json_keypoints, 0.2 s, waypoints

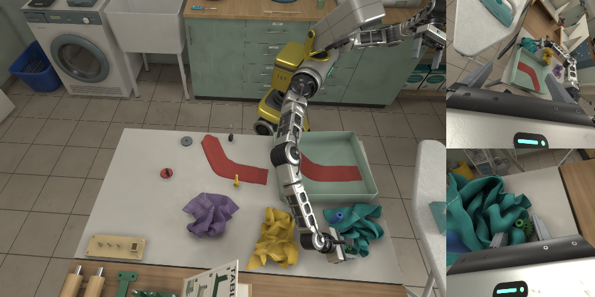R 469 -579 816, 67 47 -58, 57 -82 0, 46. L 420 88 1202, 21 -79 -57, -74 -52 43, 110. Base. Camera 248 -1082 1835, -33 51 -80, 85 53 -1
{"right": {"points": [388.8, -634.6, 885.5, 449.9, -551.4, 815.8, 488.0, -605.8, 815.9]}, "left": {"points": [394.1, 182.4, 1270.5, 371.8, 54.1, 1229.9, 467.9, 121.1, 1173.4]}, "base": [0.0, 0.0, 0.000]}

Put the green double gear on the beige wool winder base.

{"right": {"points": [371.4, -646.7, 885.6, 433.2, -564.7, 815.8, 469.8, -616.9, 815.9]}, "left": {"points": [393.9, 182.3, 1270.6, 371.6, 54.0, 1230.0, 467.7, 121.0, 1173.5]}}
